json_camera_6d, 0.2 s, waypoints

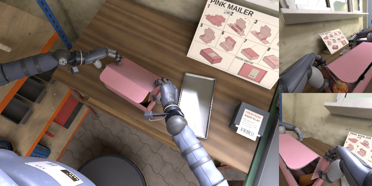R 70 -10 919, -32 -9 94, 18 -98 -3, 41, tips 18 20 124, 21 76 126, 4 75 125, -12 76 121, -28 77 109. L -115 -119 974, 59 43 68, -71 68 19, 43, tips 15 -18 125, 22 -76 125, 4 -76 125, -12 -75 122, -27 -77 109. Base. Camera 981, -6 -37 -93
{"right": {"position": [0.070, -0.010, 0.919], "rotation": [-0.929, -0.159, -0.333, 0.181, -0.983, -0.034], "gripper": 0.041, "thumb": [0.018, 0.020, 0.124], "index": [0.021, 0.076, 0.126], "middle": [0.004, 0.075, 0.125], "ring": [-0.012, 0.076, 0.121], "little": [-0.028, 0.077, 0.109]}, "left": {"position": [-0.115, -0.119, 0.974], "rotation": [0.381, 0.591, -0.711, -0.708, 0.681, 0.186], "gripper": 0.043, "thumb": [0.015, -0.018, 0.125], "index": [0.022, -0.076, 0.125], "middle": [0.004, -0.076, 0.125], "ring": [-0.012, -0.075, 0.122], "little": [-0.027, -0.077, 0.109]}, "base": [0.000, 0.000, 0.000]}

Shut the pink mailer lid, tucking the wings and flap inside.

{"right": {"position": [0.068, 0.001, 0.931], "rotation": [-0.942, -0.128, -0.311, 0.163, -0.982, -0.091], "gripper": 0.041, "thumb": [0.016, 0.019, 0.125], "index": [0.021, 0.076, 0.125], "middle": [0.004, 0.075, 0.125], "ring": [-0.012, 0.075, 0.121], "little": [-0.028, 0.076, 0.109]}, "left": {"position": [-0.118, -0.108, 0.986], "rotation": [0.371, 0.616, -0.695, -0.694, 0.681, 0.234], "gripper": 0.041, "thumb": [0.017, -0.020, 0.125], "index": [0.021, -0.075, 0.126], "middle": [0.004, -0.075, 0.126], "ring": [-0.012, -0.075, 0.122], "little": [-0.027, -0.077, 0.109]}, "base": [0.000, 0.000, 0.000]}
